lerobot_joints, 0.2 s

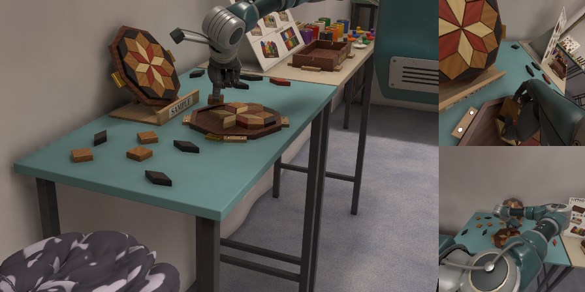R joints 88 40 -104 110 59 -104 140, 511 -175 40, 2 2 -100, 35 -94 -1, 20, tips 17 22 107, 17 69 108, 7 45 62, -10 43 56, -22 42 51. Torso joints 647. Base. Camera -24 1041 479, 37 -85 -39, -92 -40 1
{"j1.pos": 88.0, "j2.pos": 40.3, "j3.pos": -103.7, "j4.pos": 110.0, "j5.pos": 58.9, "j6.pos": -104.2, "j7.pos": 140.3, "grip.pos": 21, "thumb_x.pos": 17.0, "thumb_y.pos": 21.8, "thumb_z.pos": 107.2, "index_x.pos": 16.9, "index_y.pos": 69.2, "index_z.pos": 107.9, "middle_x.pos": 6.6, "middle_y.pos": 45.3, "middle_z.pos": 62.5, "ring_x.pos": -10.4, "ring_y.pos": 43.2, "ring_z.pos": 55.7, "little_x.pos": -21.9, "little_y.pos": 41.5, "little_z.pos": 51.3, "t1.pos": 647.3, "forward.pos": 0.0, "left.pos": 0.0, "turn_left.pos": 0.0}

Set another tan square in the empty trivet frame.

{"j1.pos": 89.0, "j2.pos": 40.0, "j3.pos": -104.1, "j4.pos": 110.5, "j5.pos": 59.9, "j6.pos": -104.2, "j7.pos": 140.9, "grip.pos": 5, "thumb_x.pos": 16.3, "thumb_y.pos": 27.6, "thumb_z.pos": 104.4, "index_x.pos": 18.1, "index_y.pos": 61.5, "index_z.pos": 104.9, "middle_x.pos": 6.6, "middle_y.pos": 44.4, "middle_z.pos": 63.0, "ring_x.pos": -10.6, "ring_y.pos": 43.6, "ring_z.pos": 55.4, "little_x.pos": -21.4, "little_y.pos": 41.5, "little_z.pos": 51.3, "t1.pos": 641.8, "forward.pos": 0.0, "left.pos": 0.1, "turn_left.pos": 0.0}
